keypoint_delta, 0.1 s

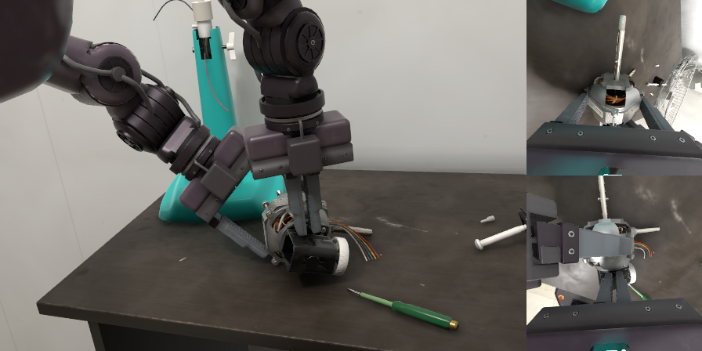R 16 304 595, 3 100 1, 99 -3 16, 6. L -12 322 646, 72 68 -12, 69 -71 11, 89. Camera 1127, -4 37 93, 99 11 0

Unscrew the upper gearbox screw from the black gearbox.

R499501501488500498517499503 L502511499491512499502494500
